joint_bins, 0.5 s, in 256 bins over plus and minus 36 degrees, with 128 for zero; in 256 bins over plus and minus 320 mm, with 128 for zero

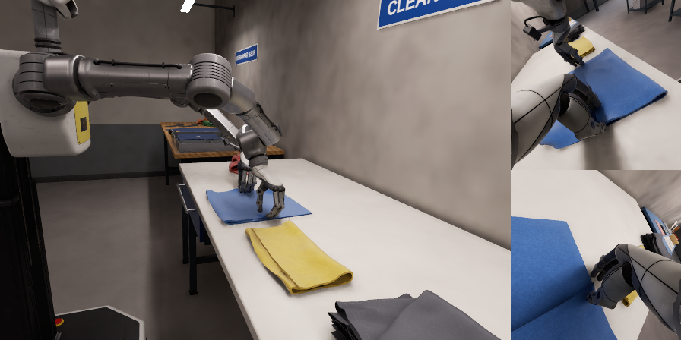R joints 86 41 -104 72 -105 77 -74, 674 -232 850, -21 0 -98, 56 -82 -12, 31, tips 15 27 134, 25 74 135, 6 75 135, -11 75 131. L joints 87 30 -124 58 -3 49 89, 668 28 851, -18 0 -98, 0 100 0, 32, tips 15 -27 134, 25 -75 135, 7 -75 135, -11 -75 131. Torso joints 732. Base. Camera 310 -1114 1227, 33 91 -24, 94 -33 3

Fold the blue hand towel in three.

128 128 127 128 126 127 130 79 128 128 128 128 128 128 128 128 128 128 128 128 145 119 88 138 184 124 97 80 128 128 128 128 128 128 128 128 128 128 128 128 128 128 128 128
